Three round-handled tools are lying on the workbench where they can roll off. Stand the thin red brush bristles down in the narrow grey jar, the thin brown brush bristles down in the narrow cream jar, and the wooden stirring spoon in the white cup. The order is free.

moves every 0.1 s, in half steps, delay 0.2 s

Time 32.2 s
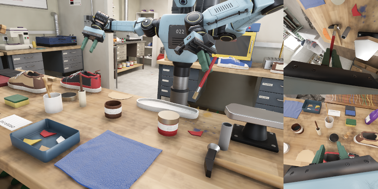C520 R428533503472574439404480520039e439500611 L558534393510564423593522530009e622471444

L549510436501520464500e526530493
L534514457500510481500e517524494
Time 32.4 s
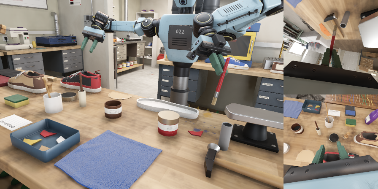C520 R428533503472574439404480520039e439501611 L565535385513562422598506521009e626474443

L519514474499502494500e510516496
L509510487
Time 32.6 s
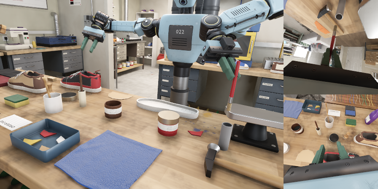C520 R428533503472574439404480520039e439500611 L567536381514561422598501518009e628477443

hold
hold
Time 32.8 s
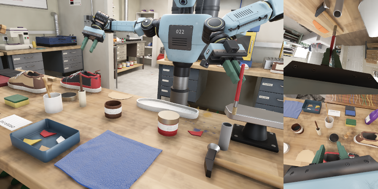C520 R428533503472574439404480520039e439501611 L568537379514561422598500519009e629478443

hold
L497506507501500502500
L493514511504500502500
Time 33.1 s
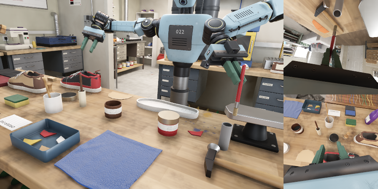C520 R428533503472574439404480520039e439501611 L568537380514561422598501519009e629478443

L491520513504498502500
L492522510
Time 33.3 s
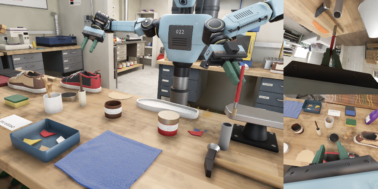C520 R428533503472574439404480520039e439501611 L568539381514562423598501519009e629479442

L494524506501500502500
L498522504501500502500
